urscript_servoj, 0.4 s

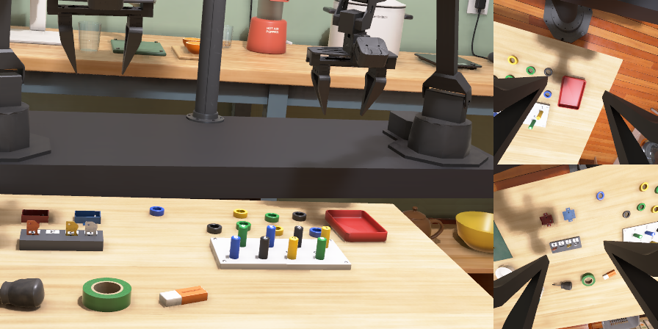R joints 22 5 83 3 93 24, 410 -317 260, -3 4 -100, 3 100 4, 66. L joints 51 21 74 2 88 47, 337 113 191, -6 2 -100, 7 100 2, 66. Camera 1632 -449 480, -92 28 -28, 27 96 9
servoj([0.3867, 0.0847, 1.4542, 0.0481, 1.6187, 0.4123]) # right
rq_move(0) # right
servoj([0.8954, 0.3657, 1.2852, 0.0343, 1.5427, 0.8242]) # left
rq_move(0) # left

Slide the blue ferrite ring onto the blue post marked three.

servoj([0.5405, 0.0023, 1.6830, 0.0193, 1.3677, 0.3886]) # right
rq_move(85) # right
servoj([0.8954, 0.3657, 1.2850, 0.0343, 1.5438, 0.8242]) # left
